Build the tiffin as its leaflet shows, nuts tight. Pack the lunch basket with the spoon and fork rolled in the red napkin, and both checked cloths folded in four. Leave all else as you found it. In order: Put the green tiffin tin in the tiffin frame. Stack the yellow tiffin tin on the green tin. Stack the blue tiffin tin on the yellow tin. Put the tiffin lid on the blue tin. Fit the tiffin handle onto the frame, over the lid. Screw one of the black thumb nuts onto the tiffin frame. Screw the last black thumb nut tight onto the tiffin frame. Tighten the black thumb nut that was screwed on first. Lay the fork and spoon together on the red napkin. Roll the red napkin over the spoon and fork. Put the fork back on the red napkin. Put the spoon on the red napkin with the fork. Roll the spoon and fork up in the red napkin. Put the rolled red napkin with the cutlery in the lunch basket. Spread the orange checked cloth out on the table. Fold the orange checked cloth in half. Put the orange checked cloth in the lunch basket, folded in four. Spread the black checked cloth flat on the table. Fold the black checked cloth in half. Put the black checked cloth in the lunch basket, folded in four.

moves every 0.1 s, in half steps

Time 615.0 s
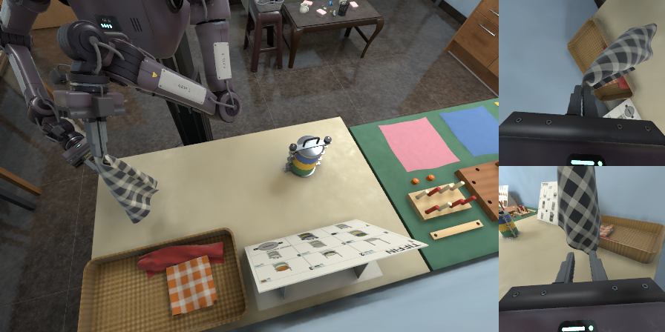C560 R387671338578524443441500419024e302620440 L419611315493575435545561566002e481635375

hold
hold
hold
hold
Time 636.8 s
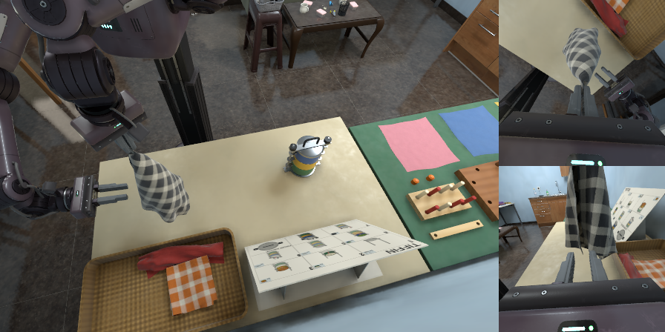C560 R411664317596518523523500403024e335607369 L433613321486598510434498425003e501533362

hold
hold
R516500510500500500497
R531504514
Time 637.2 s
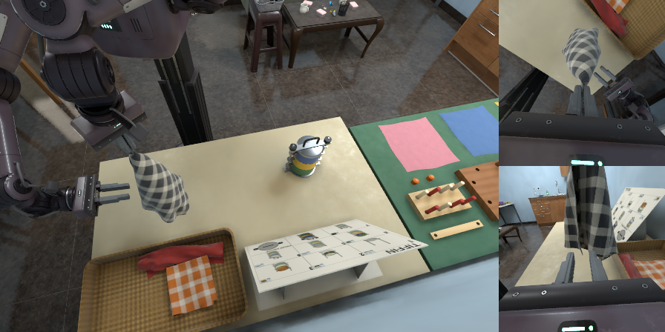C560 R413664318596518523524500403024e335607369 L433613321486598510434498425003e501533362

R538504515
R538504515
R536504514
R536504514
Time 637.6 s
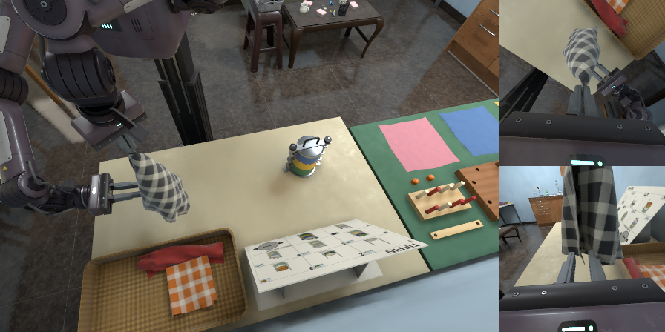C560 R421665320596518523524500403021e337611370 L433613321486598510434498425003e501533362

R536502514
R533504513
R521502510
hold
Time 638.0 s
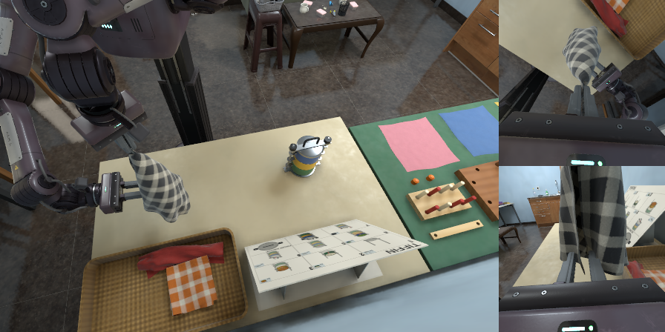C560 R427666322596518523524500403021e340614371 L433613321486598510434498425003e501533362

hold
hold
hold
hold
R498498505
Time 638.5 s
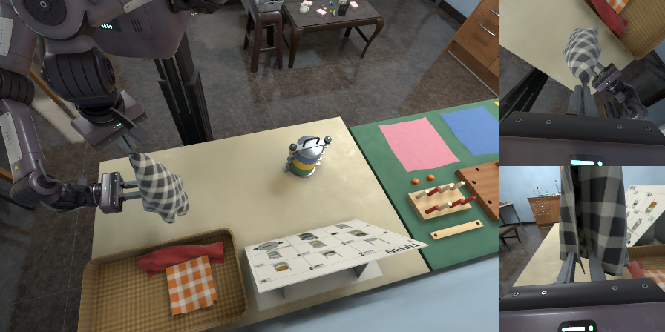C560 R427666322596518523524500403021e339614371 L433613321486598510434498425003e501533362

hold
R498496505
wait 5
R500498504500500500491
R500498504500500500479
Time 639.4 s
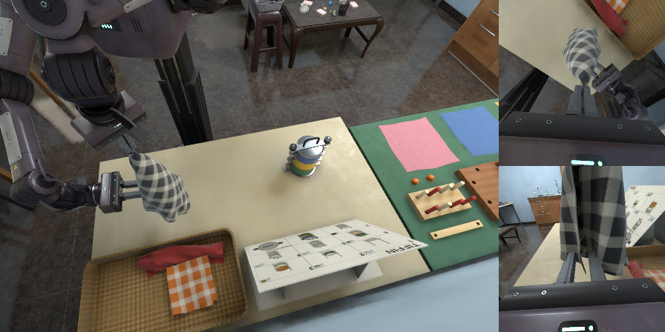C560 R427666322596518523524500403021e339614371 L433613321486598510434498425003e501533362

hold
hold
hold
hold
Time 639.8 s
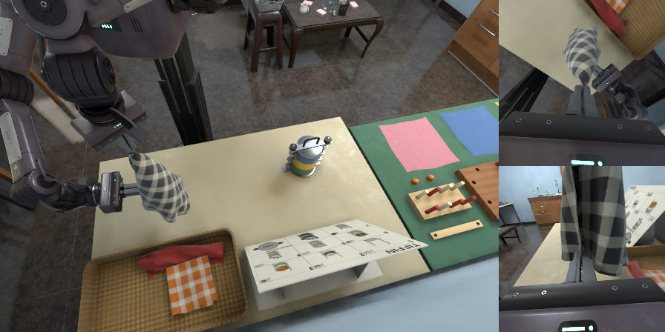C560 R427666322596518523524500403002e339614371 L433613321486598510434498425003e501533362

hold
hold
hold
hold
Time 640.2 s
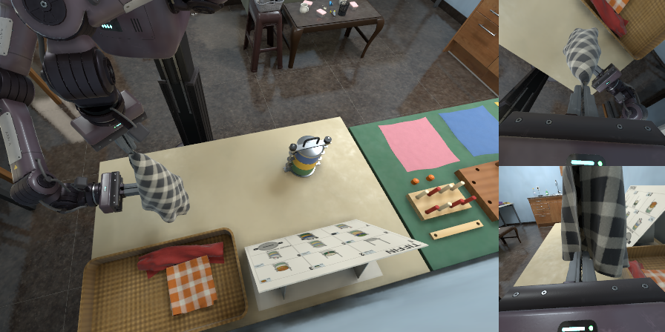C560 R427666322596518523524500403002e339614371 L433613321486598510434498425003e501533362

hold
hold
hold
hold
R497498504 L501500502500498500500
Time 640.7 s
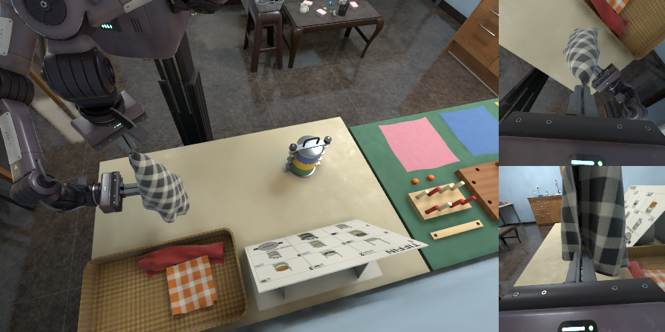C560 R427666322596518523524500403002e339614371 L433613321486598510434498425003e501533362

R486496503495500507500 L504504500504490503500
R473494500493500517500 L511508499506482508500
R468492498492500520500 L513508498505478511500
R469490495490500521500 L513508498504476509500
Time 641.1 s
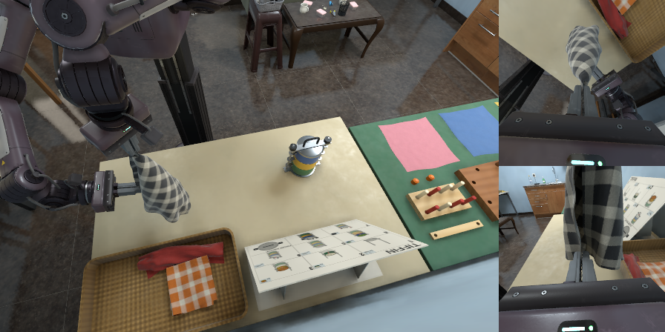C560 R422666321593528522523498403002e333612373 L435615320480597512443498418003e506536362

R471488492490500521500 L513510498504476509500
R472486489492500520500 L512510496504478512500
R474486488492500520500 L512508496504478512500
R475484486490502521500 L514510497503476510500
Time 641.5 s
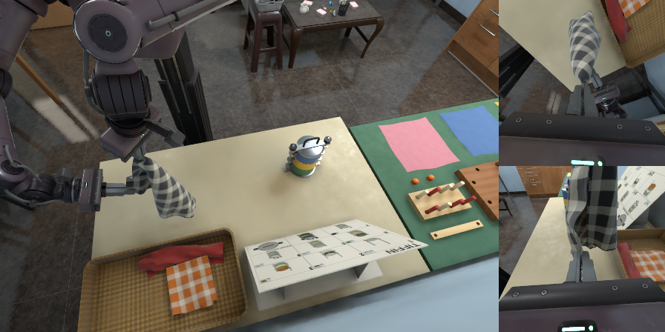C560 R415663318588544519524495403002e328607373 L437617319470595510459497409003e514542364

R476484483490502521500 L513510496501476511500
R477482480490502521500 L513508498502478513500
R481480480490500521500 L513508498501478511500
R482480478492502520500 L512510496501476511500
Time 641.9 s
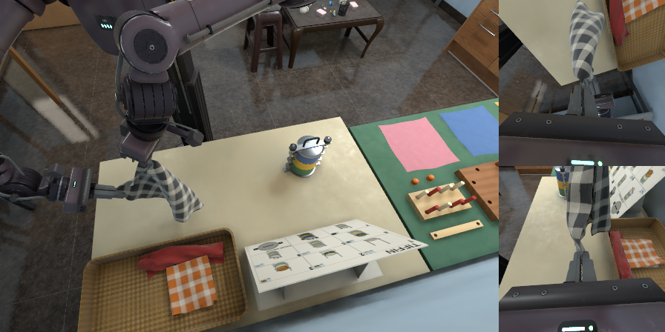C560 R411659313580558514524492403002e325602371 L441620317461592505476495403003e522548368

R483480475492502520500 L512510496501476511500
R483478475490502521500 L512508496499478512500
R484478481490502521500 L512508496499478512500
R485476487490502521500 L513510498499476512500
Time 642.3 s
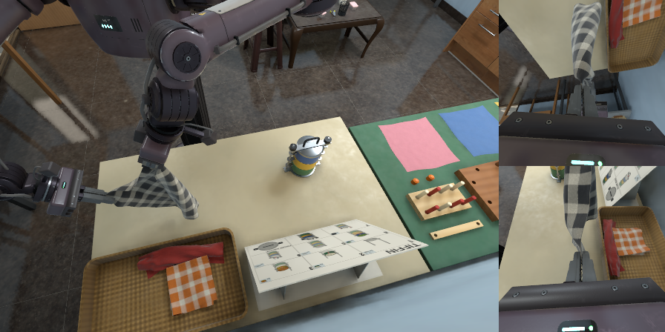C560 R407655307570571509524489403002e325595368 L443622316452588498494494400003e529554373

R484476490490502521500 L510508497497476513500
R483474493492504520500 L511508499498476510500
R485474492492504520500 L513510498501478511500
R487474491490502521500 L512510496504480513500
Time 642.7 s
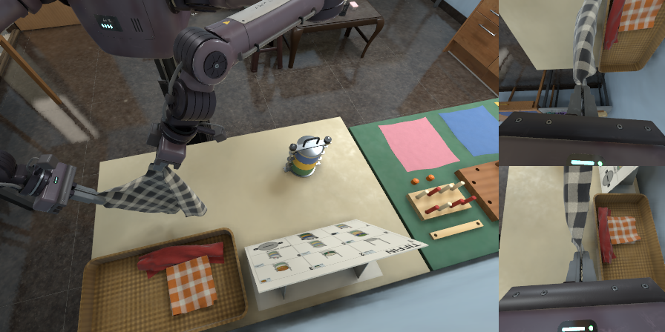C560 R404650305558581502523486404002e325590367 L446624315446583488513494401002e535560379

R488472490490502521500e509460487 L512510496506482513500
R488470490492504520500e509452487 L512508496506486513500
R489468492492504520500e512450488 L510508497504492512500
R490468494490504521500e513448489 L512510496499496512500
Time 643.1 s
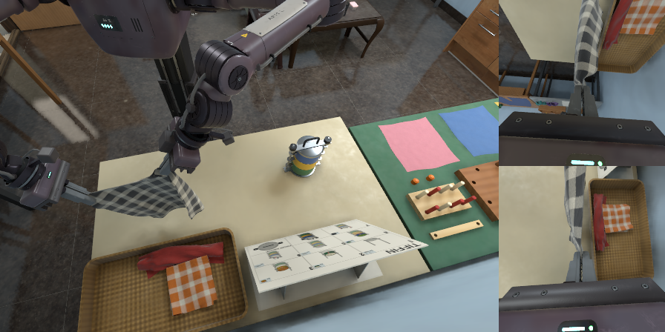C560 R402644302545589495523483404002e326580365 L449627313440578486523500403002e538564383

R492466493490504521500e516442488 L512508496496500511500
R495466494492504520500e523444488 L511508499496500511500
R495464494492504520500e524448490 L510508497496500511500
R497466495491504518500e528446493 L510508497498500510500
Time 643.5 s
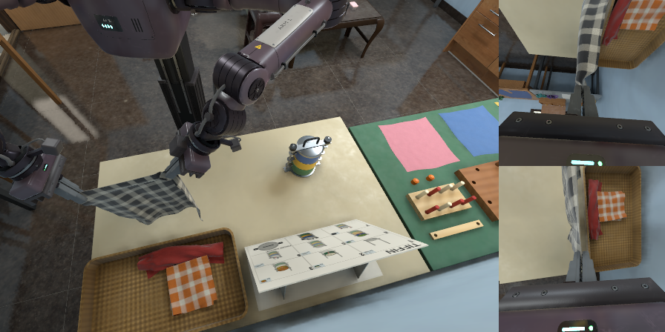C560 R401636300530595488523480405002e329568363 L452629312433572484523500403002e541567387

R496478497495502512500 L506506499
hold
hold
L496498502500500500500
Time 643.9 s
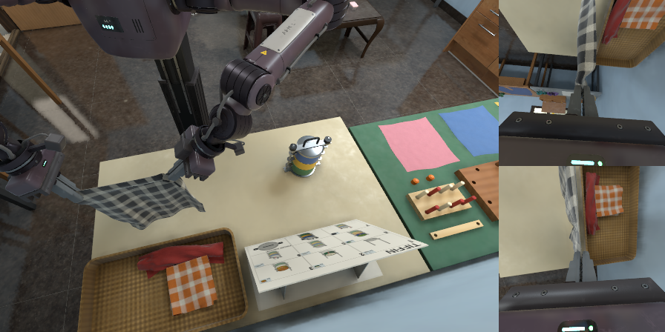C560 R401634299525596485523479405002e331563363 L453630312431571483524500403002e541568388

hold
hold
hold
L500498504
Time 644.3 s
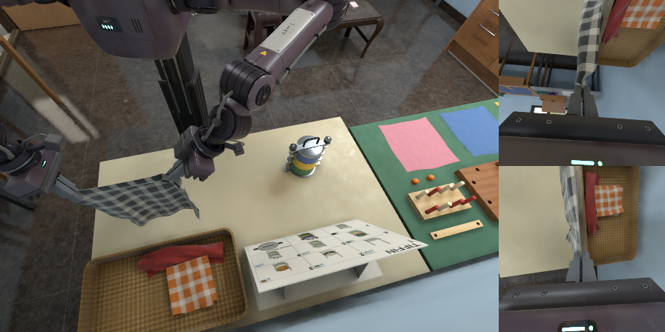C560 R401634299525596485523479405002e331563363 L453630312431570483524500403002e541568388

hold
hold
hold
hold
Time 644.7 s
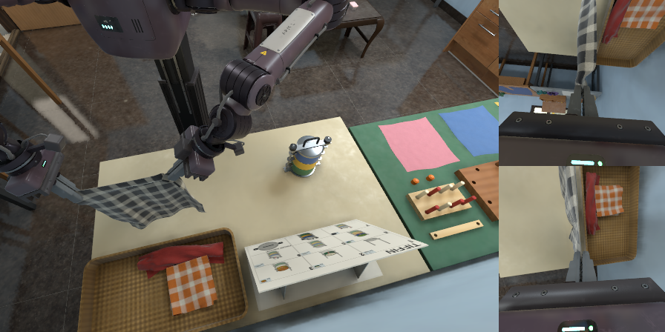C560 R401634299525596485523479405002e331563363 L453630312431570483524500403002e541568388

hold
hold
hold
hold
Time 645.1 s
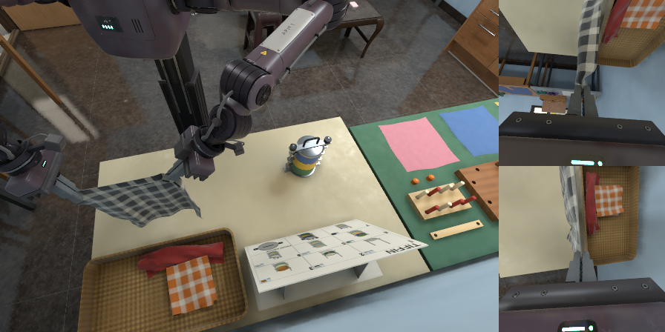C560 R401634299525596485523479405002e331563363 L453630312431570484524500403002e541568388

hold
hold
hold
hold
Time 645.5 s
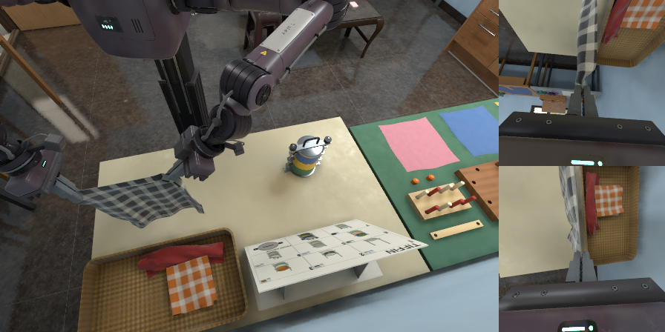C560 R401634299525596485523479405002e331563363 L453630312431570483524500403002e541568388

hold
hold
hold
hold
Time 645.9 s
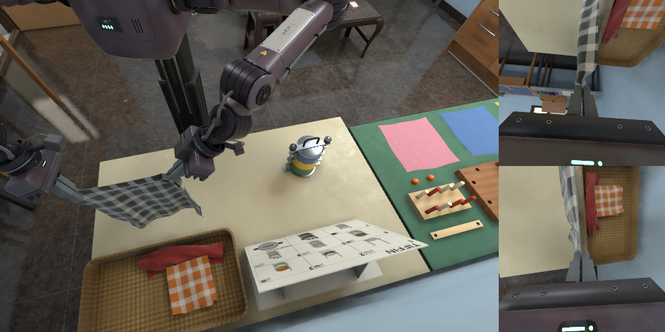C560 R401634299525596485523479405002e331563363 L453630312431570483524500403002e541568388

hold
hold
hold
hold
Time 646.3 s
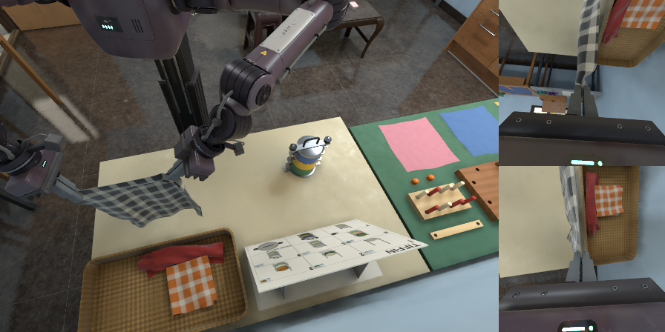C560 R401634299525596485523479405002e331563363 L453630312431570484524500403002e541568388

hold
hold
hold
hold
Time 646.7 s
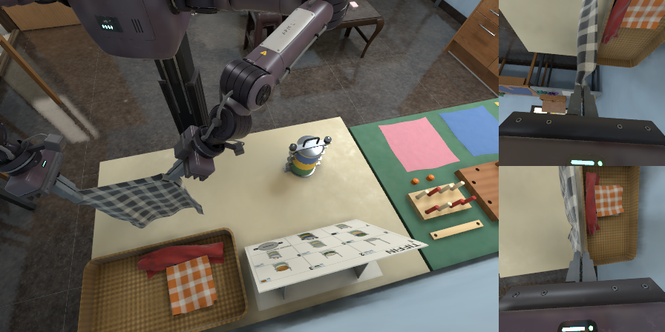C560 R401634299525596485523479405002e331563363 L453630312431570484524500403002e541568388

hold
hold
hold
hold
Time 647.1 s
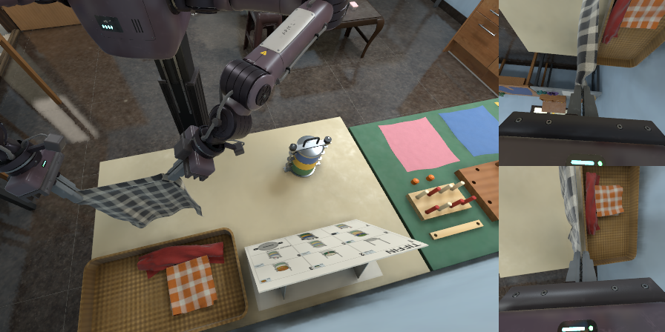C560 R401634299525596485523479405002e331563363 L453630312431570484524500403002e541568388

hold
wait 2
R498514492 L502514495e493492486
R498532483 L504532485
R501540479 L505538478
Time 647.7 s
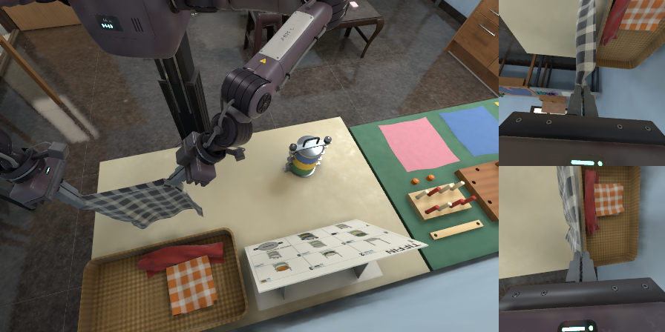C560 R401638297525596486523480405002e333564362 L453635309431570484523500403002e540567386

R500538478 L505540479
R499536480 L506538481
R498536487 L505538487497500499500
R495534507 L499536507495500498500
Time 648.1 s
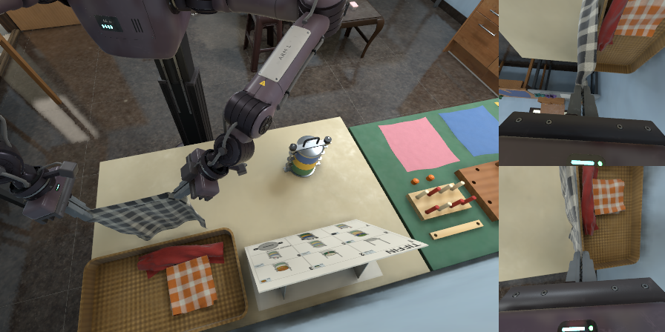C560 R402647292525596486523480405002e337569360 L454644305431570483523499403002e538569382

R489532528 L495534527494498496500
R487534537 L492534538494498496500
R485534538 L491534540493500499500
R487534537 L493536539493500499500
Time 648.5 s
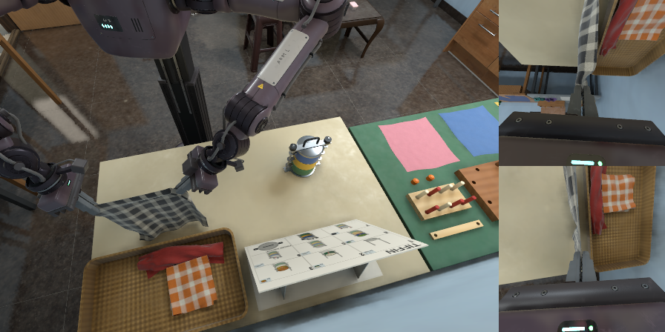C560 R399655300525596485523479405002e331573362 L452651312432570479523494403002e540571385

R489534537 L494536537494500496500
R488536539 L493536539494500496500
R485534543 L492536542495500498500
R486534545 L491536545495500498500
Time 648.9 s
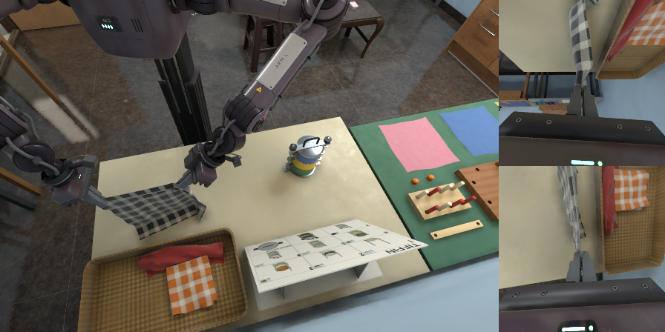C560 R398663308525596485523479405002e326578365 L450659320433570476523489403002e541574388

R486534545 L491536545495500498500
R486536545 L491536545
R485534543 L491536545496498497500
R485534543 L491536545495498498500e503518510
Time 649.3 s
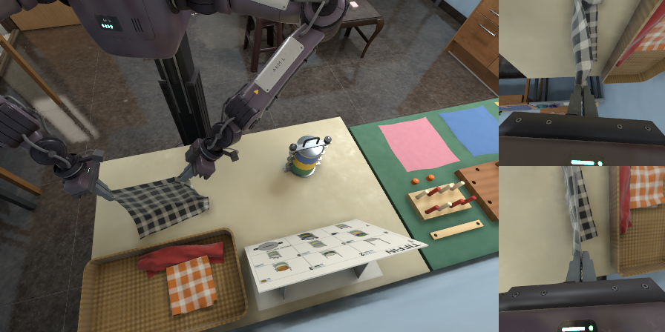C560 R395671317525596485523479405002e320582368 L448667330433570474523486404002e542576390

R485534543e482512513 L491536545495500498500e502520508
R486536545 L493536544495500498500
R487534542 L493536544495500498500
R486534545 L491536545
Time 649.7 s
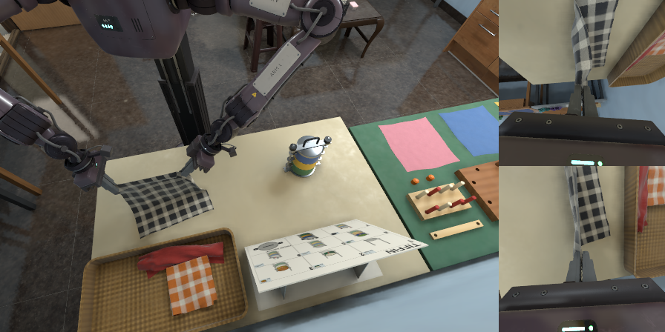C560 R393679326525596485523479405002e316585371 L446676339434569471523482404002e542580391

R486534545 L491536545496500497500
R485534543 L492536542495500498500
R485536543 L491536545495500498500
R487532542 L491534545e496522497
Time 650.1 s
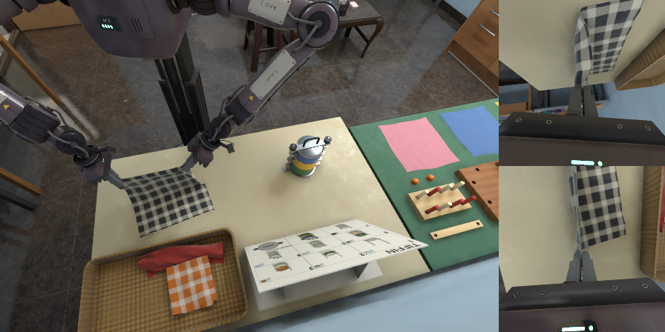C560 R391687335525596486523479405002e313590375 L444684348434569469523479405002e541583390

R487530542497500499500 L493532544497498499500e495524498
R486530545496500500500 L493532544497498499500e496526500
R485530543 L493532544496500497500
R487530542497502499500 L492530542
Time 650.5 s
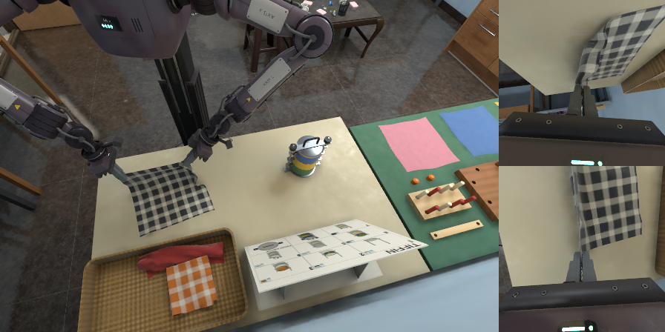C560 R389694344526595484523478405002e309593380 L442690357434568468523477405002e540589390

R487528542 L492532542
R487530542497500499500e488508517 L493532544497500499500
R487530542 L493530544
R487528542496500500500 L493532544496498497500
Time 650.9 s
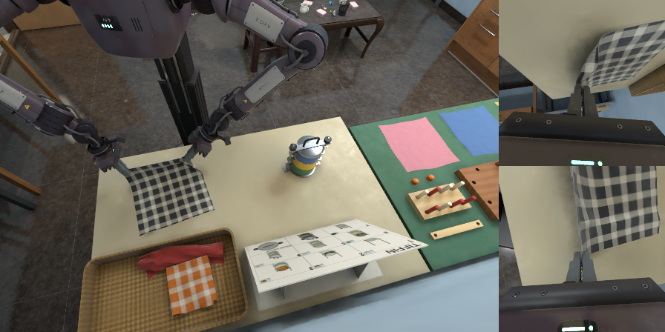C560 R387701353526595482523476406002e306596384 L440697365435568467523476406002e538595388

R487528542 L493532544
R488530544 L493532544
R488528539497500499500 L494530541497500499500
R492516524 L495518527
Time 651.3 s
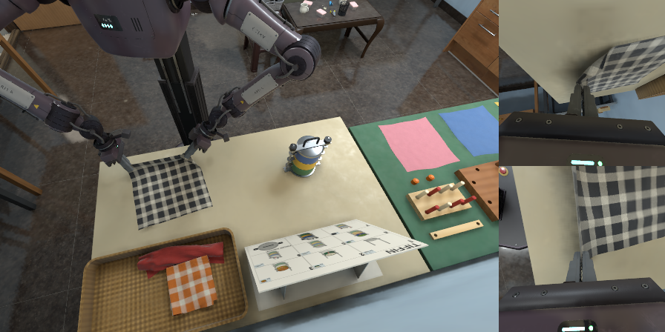C560 R385708361526594481523474406002e304599389 L437704374435568466523474406002e535602387

L501506511499500498500
hold
hold
hold
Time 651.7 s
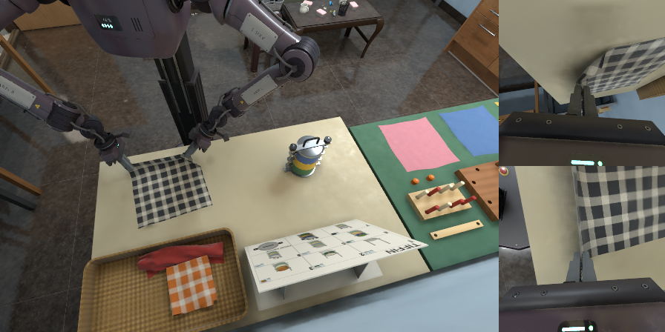C560 R385708361527594481523474406002e304599389 L437704374435568466523474406002e534603387

R497502504494498501500 L501506511498498496500
R496504506488496499500 L497512521496494493500
R495506509486496498500 L496514524496494491500
R495506509486496498500 L496512524497494490500
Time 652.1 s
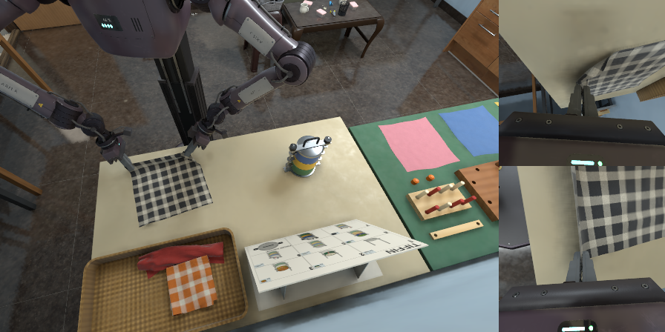C560 R384709363528593474525467409002e302600392 L436707378439570462524471407002e532607387

R497506508486496498500 L496512524497494490500
R497506508487494500500 L496514524496494491500
R496506506486494498500 L498514523496494493500
R496506506487496497514 L500512522498494492516
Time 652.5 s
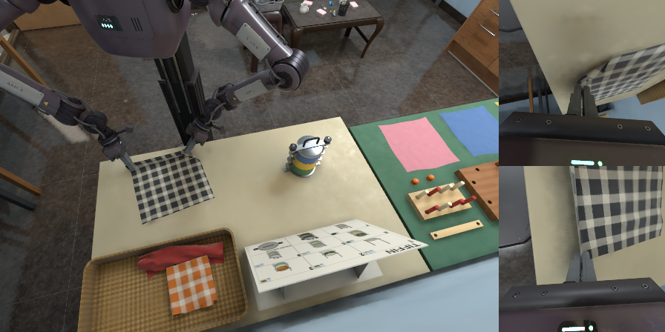C560 R384711364530589467528458414002e301602395 L435709382445572458527468409002e529613388

L499508516
L502504508498498496500
R499496498498500501500
hold
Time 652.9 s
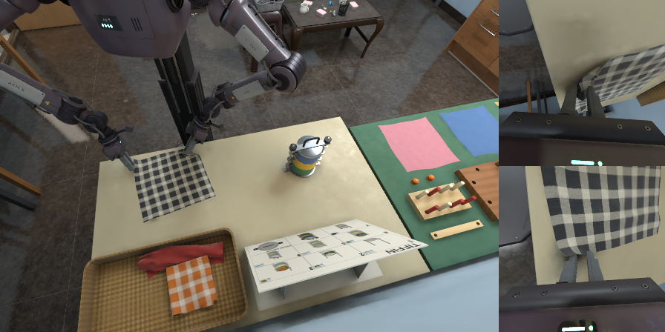C560 R383711364530589465529456415016e301602396 L435710384447573457527466410018e528615389

R501498502 L500498500
hold
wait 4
R503500501
hold
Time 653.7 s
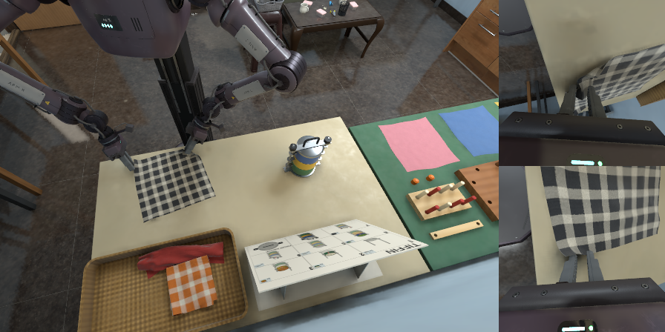C560 R384711364530589465529456415016e301602395 L435710384447573457527466410018e528615389

R500500500
hold
hold
R496498511 L505500511
R494498519 L513500518
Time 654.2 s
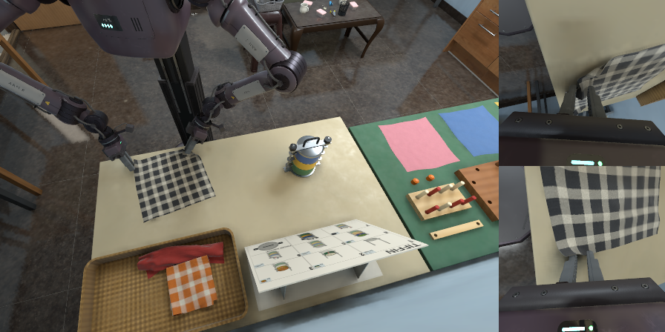C560 R383712365530589465529456415016e301602396 L436710384447573457527467410018e528615389

R494498523e491504522 L517498521e501496497
R494498523e489506528 L515498522e496496488
R494500523e490506525 L515500522e496498491
R492498520499500498508e490502521 L516500519503498501506e499498494
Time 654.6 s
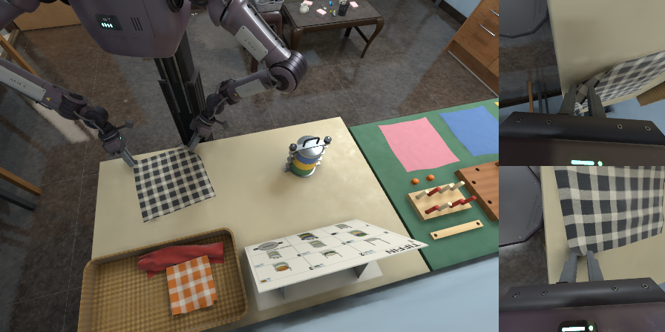C560 R382711370530589465529457415016e299603401 L439710389447573457527467410018e528615388

R495488513e489496514 L514490511507494501500e513484505
R499478507 L510478502513490500500e529470514
R500472504 L507474501518488500500e533464522
R498472505 L507474501519488502500e531464523
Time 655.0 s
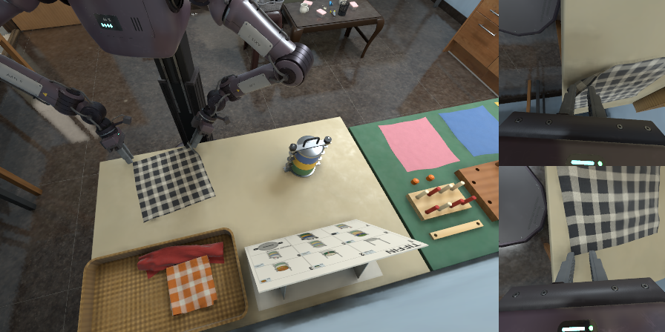C560 R381707371531588465529456415024e296601404 L442706390449577461533475409024e533610391

R500474504 L509474500519490502500
R500474504 L509474500519490502500
R498474505 L508474498518488500500
R501474506501498502520 L506474499518488500520
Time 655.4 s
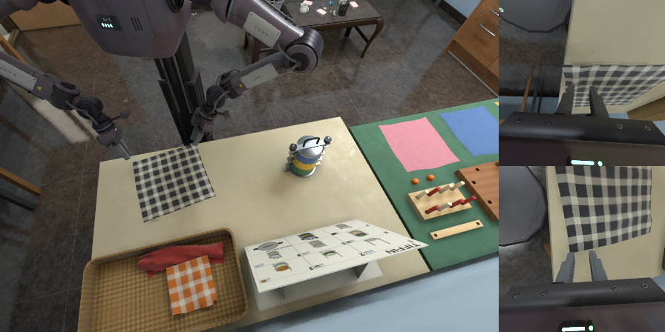C560 R381702372531588465529456415024e294598406 L444701389452581468542489410024e538601393

R507478505504490507500 L505478487517486498500
R513486503505482511500 L500484473516484497500
R516488501507478514500 L498484465516482497500
R514488502507476514500 L498484465516482497500
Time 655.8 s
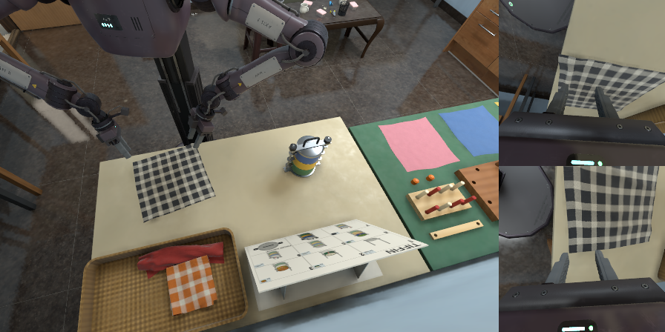C560 R383698373528592472542462417044e295597402 L444697384457586473552499415044e540596393

R513488503507476514500 L499484467516482497500
R513488505507476514500 L498482470516482497500
R513486505507476514500 L500484469515482495500
R513486503507478514500 L500484469515482495500
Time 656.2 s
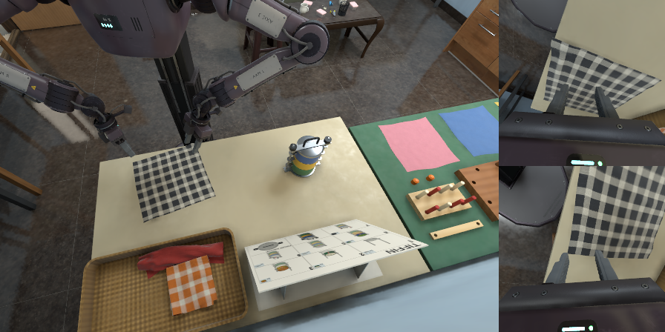C560 R386695373522596481560471425044e301597392 L444693376463590478564507423044e539593390

R513488503508478516500e541498442 L500484469515482495500
R513488503510476515500e543496443 L498484470516482497500
R511488504509476513500e544492449 L498484470516482497500
R511486504507476514500e546494453 L498484470515482495500
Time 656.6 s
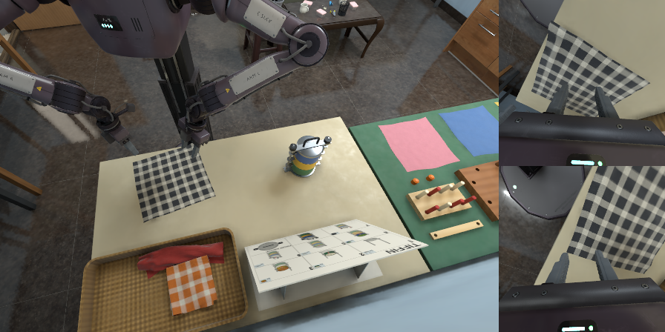C560 R389693373514599491575483436044e309596381 L444689369468593484574514434044e536593384

R511486504507476514500e549492454 L498482470515482495500
R513486503507478514500e550494457 L498482470515482495500
R513486503507478514500 L500484469515482495500
R513486505507476514500 L497484468515480495500
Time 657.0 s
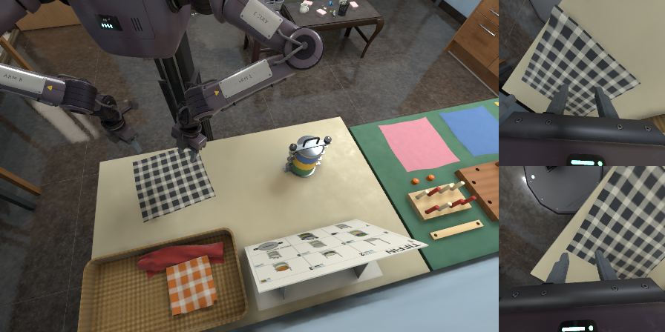C560 R392690373504600498586495450044e320595371 L444686361473596491583518447044e532592376

R515490504504474509500 L493488463511478495500
R521494505501474502500 L487492460506474495500
R521496505500476500500 L484494459505474493500
R519494506500476500500 L484494459505474493500
